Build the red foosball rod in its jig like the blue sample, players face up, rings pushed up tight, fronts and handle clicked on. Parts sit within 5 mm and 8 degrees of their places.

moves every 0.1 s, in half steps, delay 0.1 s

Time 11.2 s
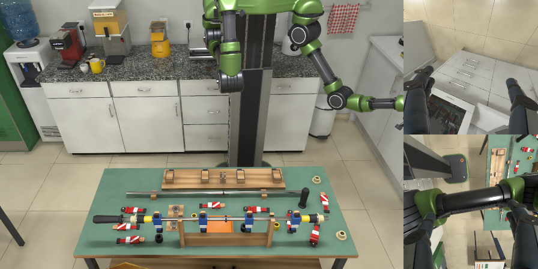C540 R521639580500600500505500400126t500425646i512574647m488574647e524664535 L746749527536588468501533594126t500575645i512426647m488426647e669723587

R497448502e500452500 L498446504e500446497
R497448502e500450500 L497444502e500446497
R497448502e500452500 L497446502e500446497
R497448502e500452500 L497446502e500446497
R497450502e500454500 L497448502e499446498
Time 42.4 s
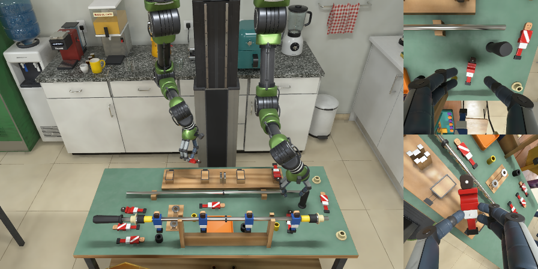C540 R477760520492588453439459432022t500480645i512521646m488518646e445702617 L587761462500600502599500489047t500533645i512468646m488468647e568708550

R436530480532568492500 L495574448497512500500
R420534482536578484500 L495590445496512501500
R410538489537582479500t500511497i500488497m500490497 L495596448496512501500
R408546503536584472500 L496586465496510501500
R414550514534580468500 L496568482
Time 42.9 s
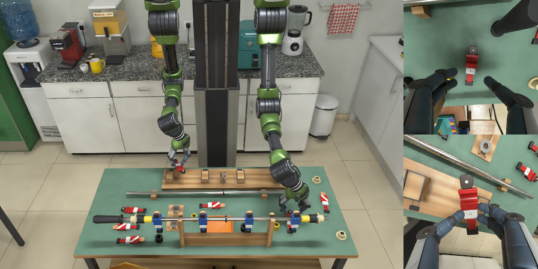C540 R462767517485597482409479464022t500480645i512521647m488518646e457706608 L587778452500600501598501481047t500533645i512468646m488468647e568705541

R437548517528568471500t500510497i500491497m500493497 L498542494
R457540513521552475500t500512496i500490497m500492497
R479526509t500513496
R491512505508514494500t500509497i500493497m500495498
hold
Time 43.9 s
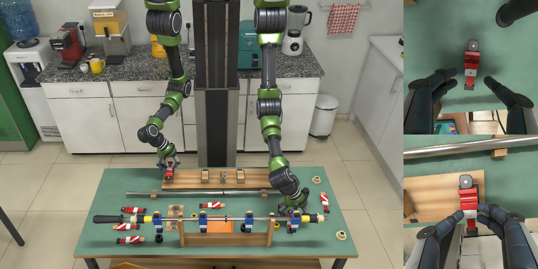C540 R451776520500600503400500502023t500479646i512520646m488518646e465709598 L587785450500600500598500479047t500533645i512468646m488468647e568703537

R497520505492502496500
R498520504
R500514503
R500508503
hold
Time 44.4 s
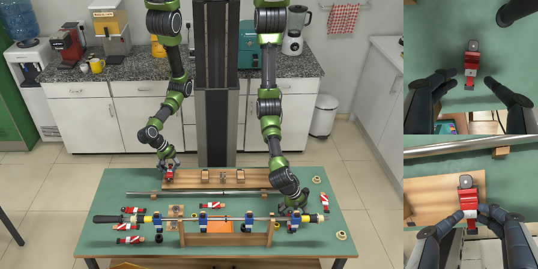C540 R451779520502600500400502503023t500479646i512520646m488518646e466709599 L587785450500600500598500479047t500533645i512468646m488468647e568703537

hold
hold
Rt500507498i500495499m500496499 L501516504
Rt500502500i500498500m500499500 L501532504
Rt500499500i500501500m500501500 L501542504
Rt500498500i500502500m500502500 L500540503
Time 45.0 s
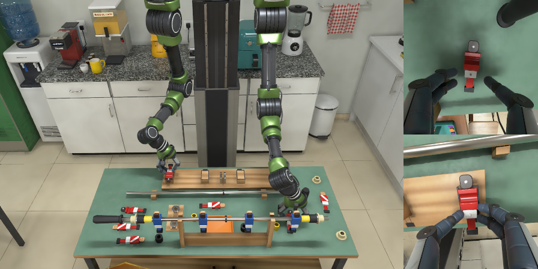C540 R451780520502600500400502503023t500479646i512521646m488518646e466709599 L587787451500600500598500479047t500533645i512468646m488468647e568703536

Rt500497500i500503500m500503500 L500526503
Rt500496500i500504500m500504500 L501514504
Rt500490499i500509500m500511500
L500500503
hold
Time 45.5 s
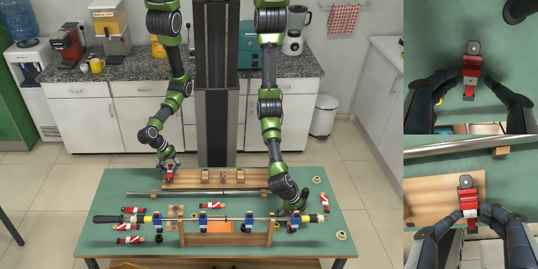C540 R451780520502600500400502503035t500473646i512526646m488524646e466709599 L587793451500600500598500479047t500533645i512468646m488468647e568702534

Rt500498500m500504500
Lt500495500i500505500m500505500
hold
Lt500495500m500505500
Lt500495500i500505500m500505500
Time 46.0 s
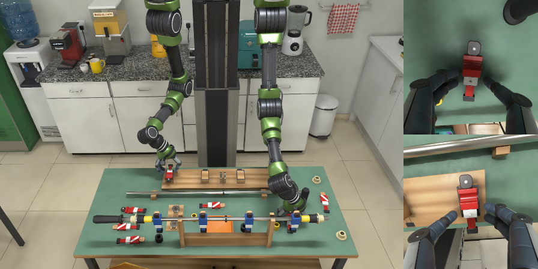C540 R451780520502600500400502503047t500467645i512531646m488531646e466709599 L587793451500600500598500479041t500529645i512471646m488471647e568702534

Lt500495500m500505500
Lt500495500i500504500m500505500
Lt500495500i500504500m500505500
Lt500495500i500504500m500505500
Lt500501500i500499500m500505500
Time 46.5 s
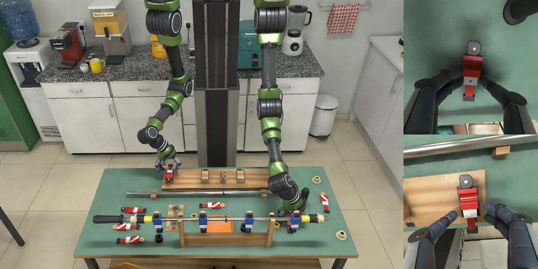C540 R451780520502600500400502503047t500467645i512531646m488531646e466709599 L587793451500600500598500479028t500523645i512477646m488478647e568702534

Lt500501500i500499500m500505500
R500488500 Lt500496499i500503499m500502499
R499470498 Lt500490497i500507498m500503498
R490460487500516500500 Lt500488496i500508498m500504498
R474460470500544500500 Lt500491497m500506498
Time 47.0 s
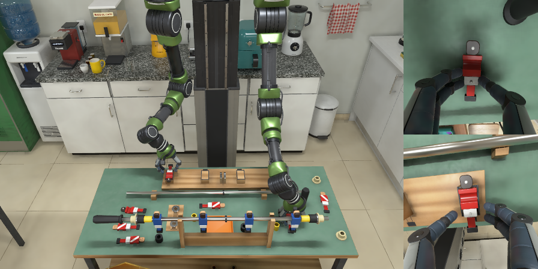C540 R451778520502600500400502503047t500467645i512531646m488531646e466709599 L587793451500600500598500479024t500521645i512478646m488481646e568702534

R455472446500570500500
R441484425500586500500
R430494408500590500500 L500490503
R422502398500590500500 L500478503500498500500
R416508393498588501500 L496468508495486507500
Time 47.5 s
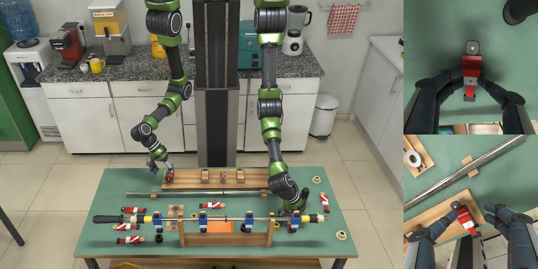C540 R442773508502600500412502547047t500467645i512531646m488531646e465710593 L587792451500600500598500479023t500520645i512478646m488481646e568702534

R415512392500584503500 L494464515485464517500
R416516393500584503500 L488466527478442527500
R419520393500586503500 L481468538475426533500
R424528400498590504500 L474470548475416533500t500491498i500509498m500507498
R432534411498594504500 L466474557478412530500t500490497i500510498m500508498
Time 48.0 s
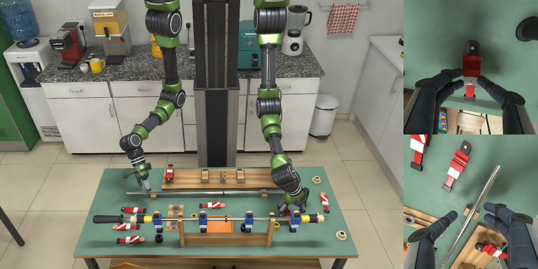C540 R425776486502600501455500589047t500467645i512531646m488531646e457711577 L585786454489599488599512506023t500520645i512478646m488481646e569706543

R448538431498584504500 L458476566481410528500t500488496i500511497m500509497
R466538453497564502500 L453478576484408525500
R482532474497538502500 L448480582485408522500
R491518489497520502500 L445480589486406521500
L442482591489406519500
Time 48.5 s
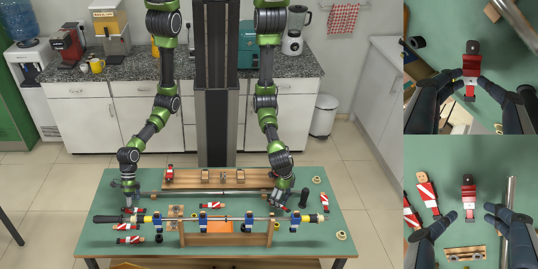C540 R415784472501600500507500600047t500467645i512531646m488531646e452710566 L576781467487592464572534560023t500519645i512478647m488482646e568710562

R501502502 L439484594492406519500
L437486595494406518500
L437486595496406518500
L438486592498408520500
L438488589499408518500
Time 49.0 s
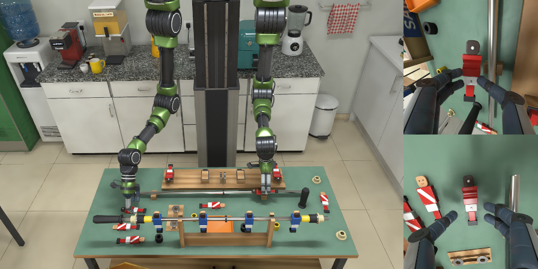C540 R414785471500600499511501599047t500467645i512531646m488531646e452710566 L563777485504589454515545588023t500519645i512478647m488482646e568711581

L440488588502408519500
L440490585505406522500
L442490581507406525500
L444492575508406527500
L448494569512408529500
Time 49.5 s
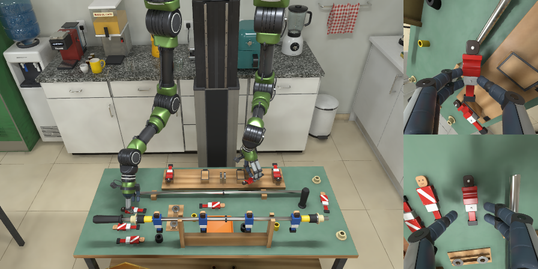C540 R414785471500600499511501599047t500467645i512531646m488531646e452710566 L551775503521591463451542576023t500519645i512478647m488482646e572710592

L451496561518410532500
L460500552520412535500
L468504543525414539500
L478508530527422537500
L486510518524434534500
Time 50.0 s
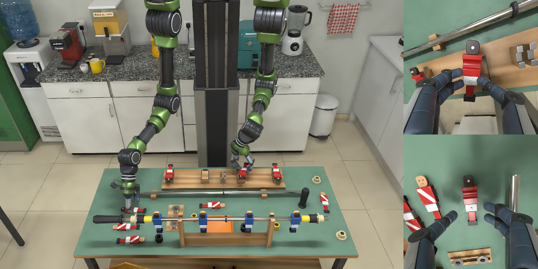C540 R414785471500600499511501599047t500467645i512531646m488531646e451710566 L541775516516598488407519533023t500519645i512478647m488482646e575708599

L493510511518452526500
Lt500493498i500508497m500506498
hold
hold
R500498503 L501500502501500502500
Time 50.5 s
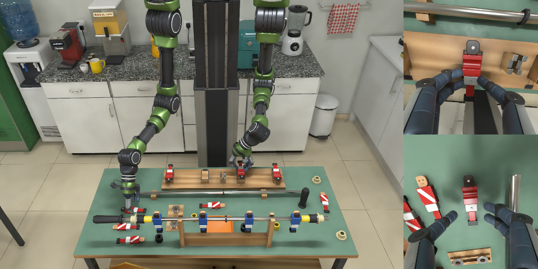C540 R414785471500600499511501599047t500467645i512531646m488531646e451710566 L539776518501600503400501502023t500520645i512478646m488482646e572708600

hold
hold
L501510502499504498500
L501518502498506497500
L500522503
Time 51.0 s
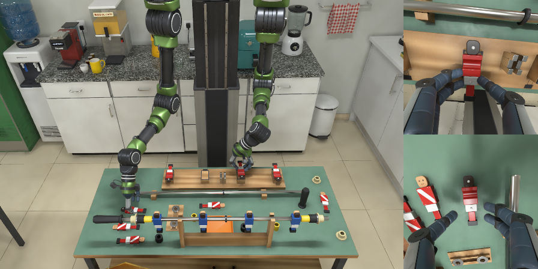C540 R414785471500600499511501599047t500467645i512531646m488531646e452710566 L539777518500600504400500503023t500520645i512478646m488482646e572708600

L501518502497504500500
L501512502
hold
hold
hold
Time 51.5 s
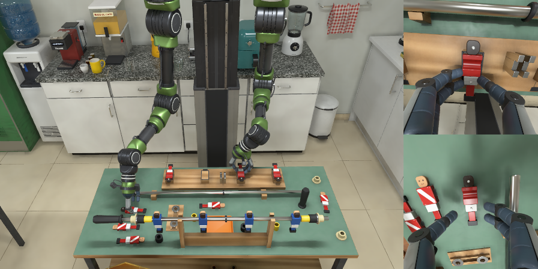C540 R414785471500600499511501599047t500467645i512531646m488531646e452710566 L539780518501600502400501505023t500520645i512478646m488482646e572708600

R501514502502500499500 Lt500494499i500506499m500504499
R501530502 Lt500498500i500502500m500501500
R501542502 Lt500501500i500499500m500499500
R500540503 Lt500502500i500498500m500498500
R500528503501500502500 Lt500503500i500497500m500497500
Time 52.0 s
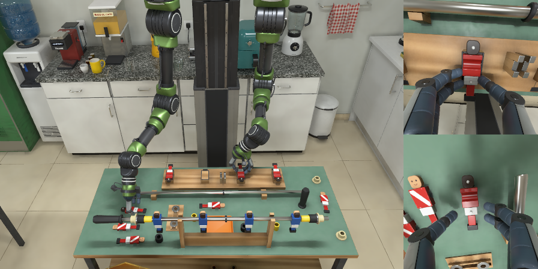C540 R414790471500600500510500599047t500467645i512531646m488531646e451710565 L539780518501600502400501505026t500522646i512477647m488481647e572708600

Lt500504500i500496500m500496500
Lt500510500i500491500m500489500
R502500503500500500500 Li500494500
hold
Li500499500
